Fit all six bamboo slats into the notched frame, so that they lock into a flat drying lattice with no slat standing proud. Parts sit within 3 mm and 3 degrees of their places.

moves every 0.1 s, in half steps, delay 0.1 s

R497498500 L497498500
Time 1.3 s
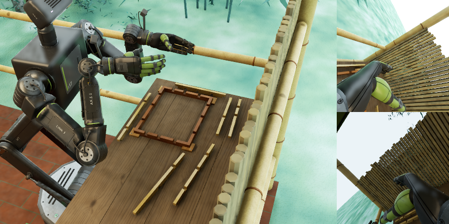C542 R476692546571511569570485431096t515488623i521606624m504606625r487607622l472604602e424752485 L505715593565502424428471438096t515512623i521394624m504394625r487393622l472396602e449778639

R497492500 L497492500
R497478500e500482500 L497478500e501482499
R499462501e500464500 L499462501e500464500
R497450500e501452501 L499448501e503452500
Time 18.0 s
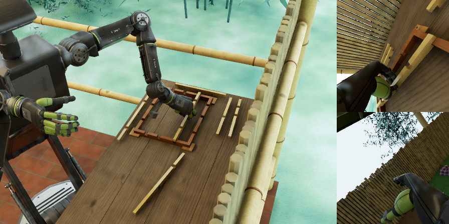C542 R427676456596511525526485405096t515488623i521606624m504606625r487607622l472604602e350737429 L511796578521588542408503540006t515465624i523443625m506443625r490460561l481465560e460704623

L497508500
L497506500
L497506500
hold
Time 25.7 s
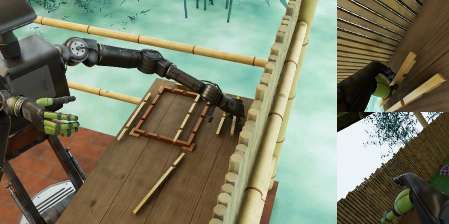C542 R427676456596511525526485405096t515488623i521606624m504606625r487607622l472604602e350737429 L563795574514588546405500530006t515463624i523441625m506442625r491460560l482465560e469733596

L447442513500464500500
L435458518500456500500
L431470519500452500500
L431478519501450501500
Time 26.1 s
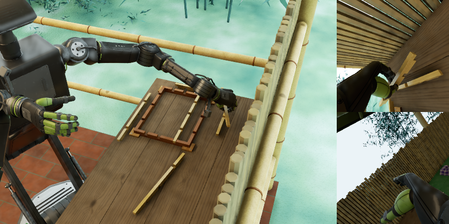C542 R427676456596511525526485405096t515488623i521606624m504606625r487607622l472604602e350737429 L552784577502588548400501503006t515463624i523441625m506442625r491460560l482465560e468729603

L431482519501450501500
L431486519501450501500e498492507
L429490520501450501500e498498504
L429494520501450501500e497504503
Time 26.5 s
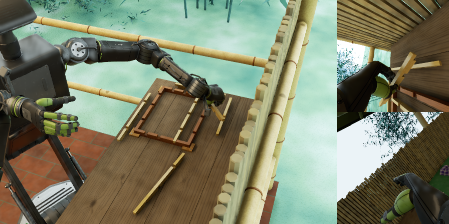C542 R427676456596511525526485405096t515488623i521606624m504606625r487607622l472604602e350737429 L537781581485588545406501467006t516463624i523441625m506442625r491460560l482465560e468727606

L428500519500452503500
L429502520500452500500
L429504520500450500500
L431508522501450501500e495498510
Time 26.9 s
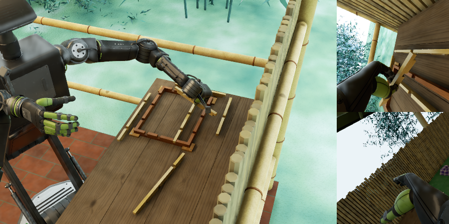C542 R427676456596511525526485405096t515488623i521606624m504606625r487607622l472604602e350737429 L522781585470588537423500436006t516463624i523441625m506442625r491460560l482465560e467728608

L434514519500454503500e501482510
L440520516500458503500e502474511
L450524516500464500500e500486508
L460528512500472500500e495500507
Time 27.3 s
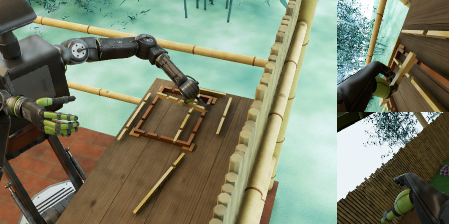C542 R427676456596511525526485405096t515488623i521606624m504606625r487607622l472604602e350737429 L508785588459588525447500415006t516463624i523441625m506442625r491460560l482465560e466724611

L474526507501484501500
L487520504
L496510501500498500500
hold
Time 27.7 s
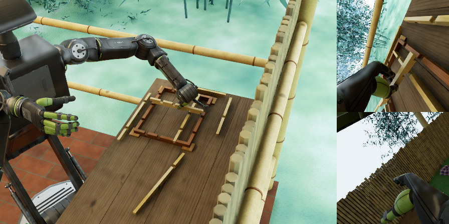C542 R427676456596511525526485405096t515488623i521606624m504606625r487607622l472604602e350737429 L504791589457588521456500410006t516463624i523441625m506442625r491460560l482465560e465725611

hold
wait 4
L497504500
L497512500
L497516500
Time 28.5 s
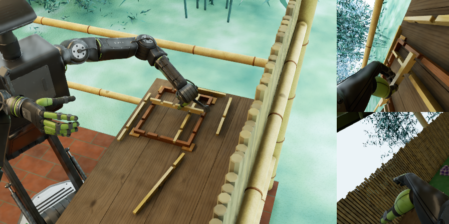C542 R427676456596511525526485405096t515488623i521606624m504606625r487607622l472604602e350737429 L504792589457588521456500410006t516463624i523441625m506442625r491460560l482465560e465726611

L497514500
L497510500
L497506500
hold
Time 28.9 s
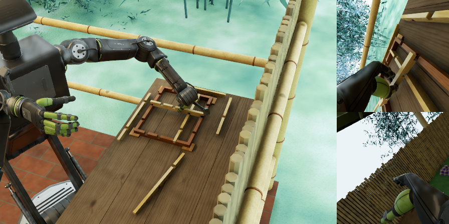C542 R427676456596511525526485405096t515488623i521606624m504606625r487607622l472604602e350737429 L504795589457588521456500410006t516463624i523441625m506442625r491460560l482465560e465727610

hold
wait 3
L499498499500502500500
L500500500500502503500
L499502501
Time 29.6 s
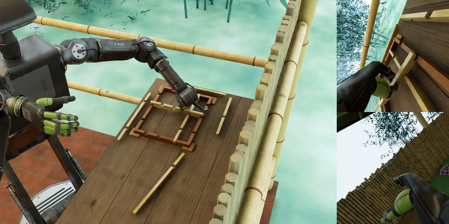C542 R427676456596511525526485405096t515488623i521606624m504606625r487607622l472604602e350737429 L504796589456587521456500410006t516463624i523441625m506442625r491460560l482465560e465728610

L497504500500500500500
L497508500
L497508500
L497508500
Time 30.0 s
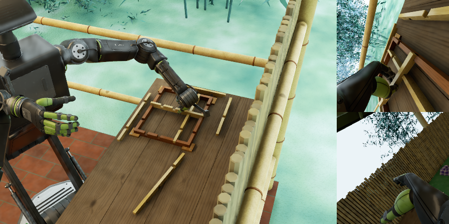C542 R427676456596511525526485405096t515488623i521606624m504606625r487607622l472604602e350737429 L504798589456587521456499410006t516463624i523441625m506442625r491460560l482465560e465729609

L497506500
L497506500
L497506500
L497504500
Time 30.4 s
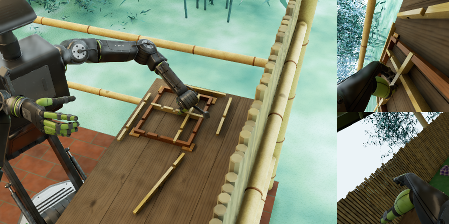C542 R427676456596511525526485405096t515488623i521606624m504606625r487607622l472604602e350737429 L504800589456587521456499410006t516463624i523441625m506442625r491460560l482465560e465730609

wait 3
Lt501487496i499507498m500507497l500500501
Lt501500500i500500501m500501500l500499500
Lt500502500i500498500m500498500l501500500
Lt500504500i500496500m500496500l501500500
Lt500508499i500492499m500492499r500500502l500499500
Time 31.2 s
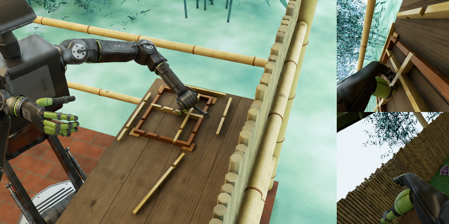C542 R427676456596511525526485405096t515488623i521606624m504606625r487607622l472604602e350737429 L504800589456587521456499410009t515465624i523440626m506441625r491460560l481465560e465730609

Lt500509500i500492500m500492500l499498499
Lt500506500i500496500m500495500l499497500
Lr499500502l499497500
Li501501500l499498500
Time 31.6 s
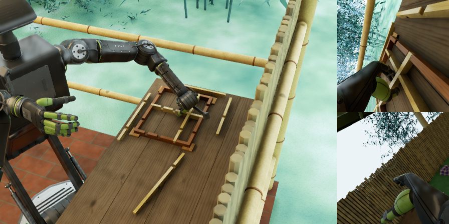C542 R427676456596511525526485405096t515488623i521606624m504606625r487607622l472604602e350737429 L504800589456587521456499410026t515473624i523432625m506433625r491460562l480463559e465730609

Lr500500502
L499490501t500499500r500500502
L499478501r500500502
L490466501500494500500r500500502
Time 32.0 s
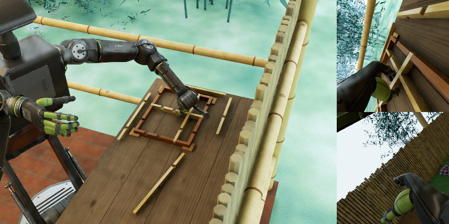C542 R427676456596511525526485405096t515488623i521606624m504606625r487607622l472604602e350737429 L504799589456587521456499410025t515473624i524433625m506433625r490460564l479461559e465730609

L477458499499480499500
L463460498499468499500e504466513
L452466500500458497500e506456513
L448474499500454497500e504462513
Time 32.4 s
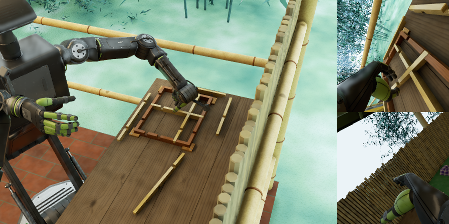C542 R427676456596511525526485405096t515488623i521606624m504606625r487607622l472604602e350737429 L497791589454588511476499403025t515473624i524433625m506433625r490460566l479461559e466722612

L445480498500452500500e498472515
L445484498500452500500
L445486498499452499500
L445488498500452497500
